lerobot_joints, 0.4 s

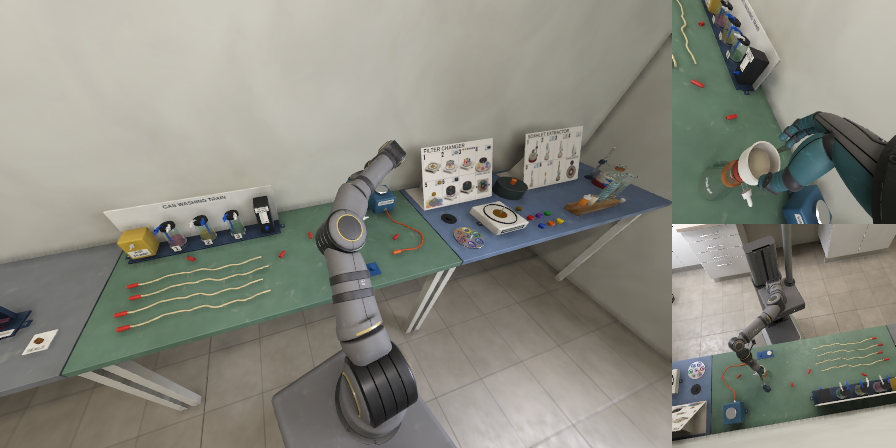R joints 7 60 -78 60 -85 -88 102, 540 -291 248, 0 0 -100, 97 24 0, 52, tips 13 7 105, 18 72 106, 3 71 105. Torso joints 545. Base. Camera 11 115 723, 63 -38 -68, -52 -86 0
{"j1.pos": 7.2, "j2.pos": 60.2, "j3.pos": -77.7, "j4.pos": 59.7, "j5.pos": -85.3, "j6.pos": -87.5, "j7.pos": 101.8, "grip.pos": 65, "thumb_x.pos": 13.2, "thumb_y.pos": 6.7, "thumb_z.pos": 104.7, "index_x.pos": 18.2, "index_y.pos": 71.9, "index_z.pos": 105.7, "middle_x.pos": 3.1, "middle_y.pos": 71.5, "middle_z.pos": 105.2, "t1.pos": 545.1, "forward.pos": 0.0, "left.pos": 0.0, "turn_left.pos": 0.0}

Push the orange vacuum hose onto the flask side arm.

{"j1.pos": 8.1, "j2.pos": 58.5, "j3.pos": -81.3, "j4.pos": 69.0, "j5.pos": -82.6, "j6.pos": -85.0, "j7.pos": 101.2, "grip.pos": 65, "thumb_x.pos": 13.2, "thumb_y.pos": 6.9, "thumb_z.pos": 104.7, "index_x.pos": 18.2, "index_y.pos": 72.2, "index_z.pos": 105.7, "middle_x.pos": 3.2, "middle_y.pos": 71.7, "middle_z.pos": 105.3, "t1.pos": 545.8, "forward.pos": -0.1, "left.pos": 0.0, "turn_left.pos": 0.0}
